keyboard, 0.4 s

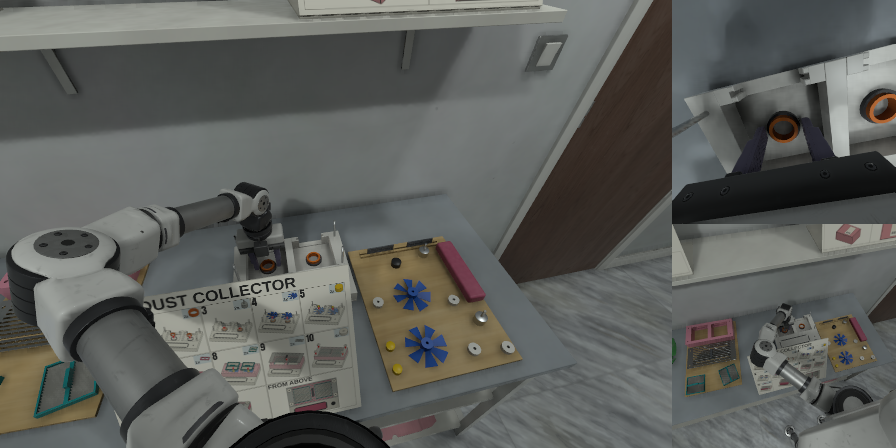R -188 645 513, 1 100 -1, 98 0 21, 48. Base. Camera 673, 0 70 72, 100 0 0

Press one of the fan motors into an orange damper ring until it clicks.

> d7 r38 w1
